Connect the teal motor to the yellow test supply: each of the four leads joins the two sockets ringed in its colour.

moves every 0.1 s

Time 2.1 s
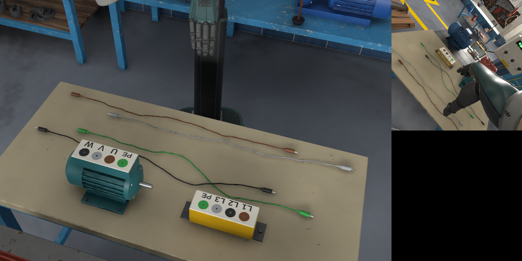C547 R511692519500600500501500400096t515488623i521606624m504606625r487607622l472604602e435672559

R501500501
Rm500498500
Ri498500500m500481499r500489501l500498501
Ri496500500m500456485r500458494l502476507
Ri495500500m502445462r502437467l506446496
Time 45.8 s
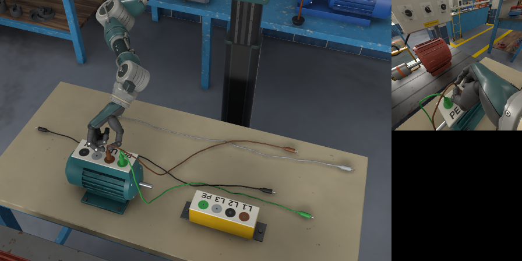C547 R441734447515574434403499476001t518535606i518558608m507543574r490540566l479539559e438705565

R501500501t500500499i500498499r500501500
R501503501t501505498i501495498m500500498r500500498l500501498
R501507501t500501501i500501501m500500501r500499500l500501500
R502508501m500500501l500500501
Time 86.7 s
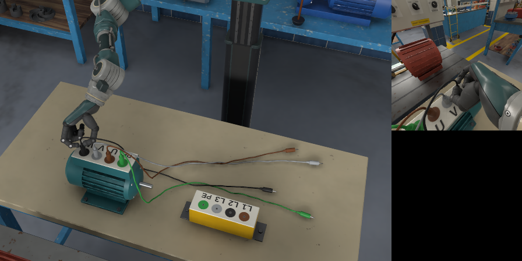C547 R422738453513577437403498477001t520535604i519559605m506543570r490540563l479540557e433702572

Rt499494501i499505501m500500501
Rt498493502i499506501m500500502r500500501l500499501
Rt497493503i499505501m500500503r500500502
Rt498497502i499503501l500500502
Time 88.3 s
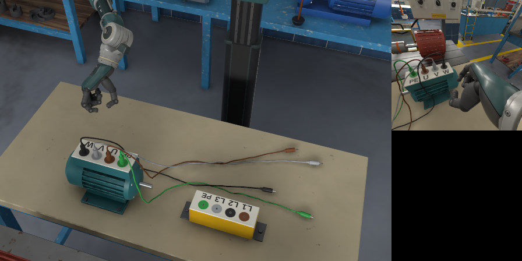C547 R436732486521586454415493448014t518527607i518568608m506543574r491540566l479539560e422688599

R542499501506487504500
R545501488506488503500
R548502479505489503500
R550502476505490504500e513517459
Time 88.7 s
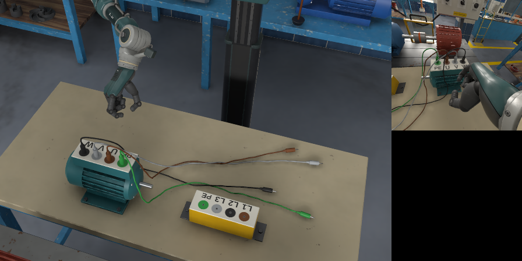C547 R455733481524591465425494434014t518527607i518568608m506543574r491540566l479539560e424693590

R551501475504491504500e515515457
R550501474504490503500e518513456
R550502474504490503500e522512456
R550501475504490504500e524509457
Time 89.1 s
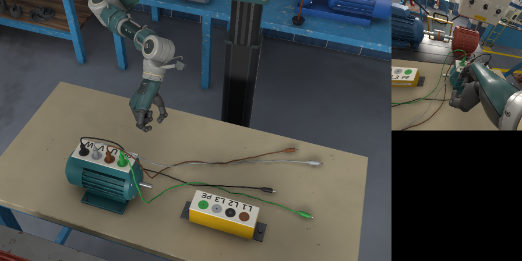C547 R476734469524594474436495423014t518527607i518568608m506543574r491540566l479539560e432699571

R550502475504491504500e527507457
R550502475504491503500e529504458
R549502475504490503500
R548501476504490503500
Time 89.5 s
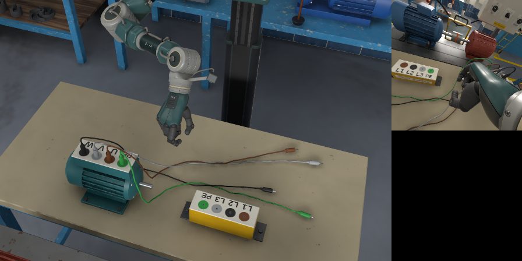C547 R496736459522596484448498415014t518527607i518568608m506543574r491540566l479539560e444701553

R542502479504492503500
R535501483503494503500
R524501489501496502500
R515499494500497501500
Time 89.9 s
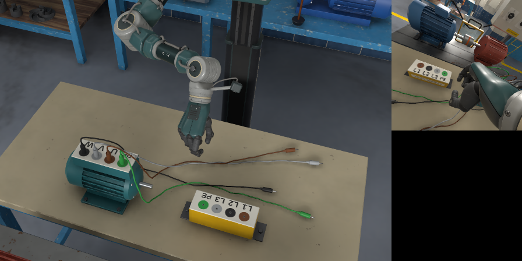C547 R509737452520597490455500411014t518527607i518568608m506543574r491540566l479539560e455701542

R506499498
hold
R501500501
hold
hold
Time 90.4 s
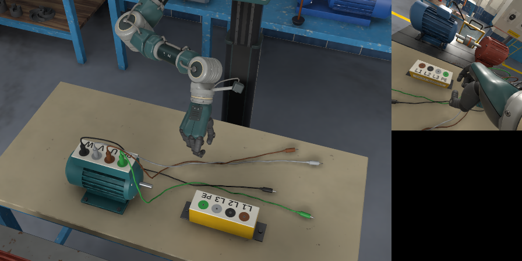C547 R509736452520597490456500410014t518527607i518568608m506543574r491540566l479539560e457701541

B500506501
B499516502
B498529503
B497540504
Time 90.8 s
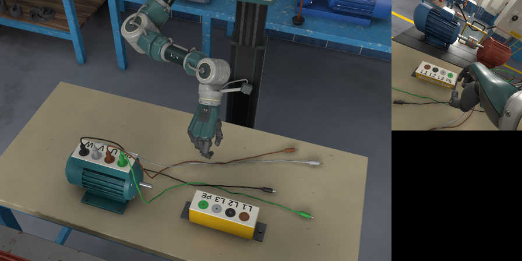C547 R518737450520597490456500410014t518527607i518568608m506543574r491540566l479539560e463701539

B496549505
B496556506
B496561506
B495563506
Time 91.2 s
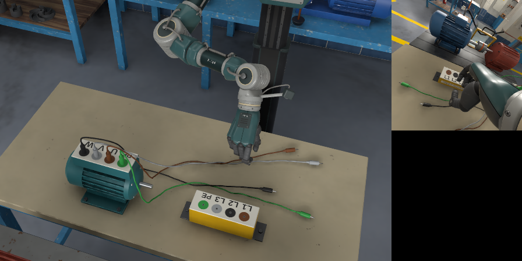C547 R545736444520597490458500409014t518527607i518568608m506543574r491540566l479539560e487701533

B495563506
B495560506
B496555506
B497549505
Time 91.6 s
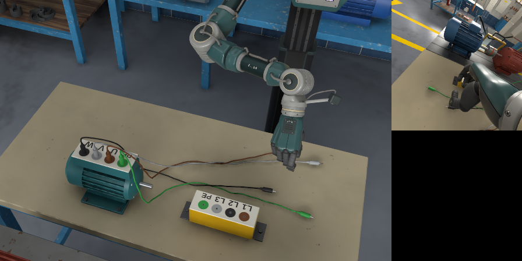C547 R573736440520597490459499409014t518527607i518568608m506543574r491540566l479539560e513701527

B498541504
B498531503
B498519502
hold
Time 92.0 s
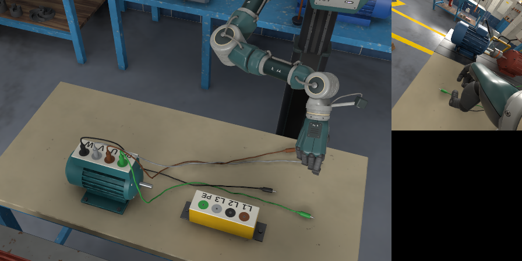C547 R586737437520598491460500408014t518527607i518568608m506543574r491540566l479539560e528701524

hold
hold
hold
hold
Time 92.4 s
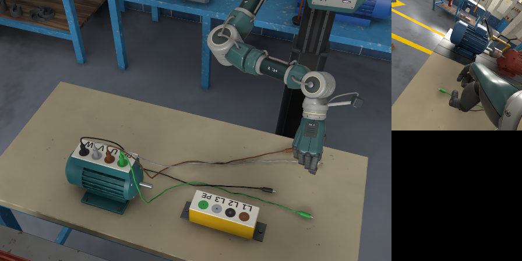C547 R584737437521597491460500408014t518527607i518568608m506543574r491540566l479539560e527701524

hold
hold
hold
hold
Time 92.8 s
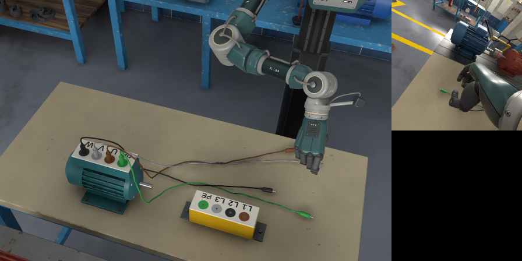C547 R585736437520597491460500408014t518527607i518568608m506543574r491540566l479539560e528701524

hold
hold
R501503500
R501509498
R500518496
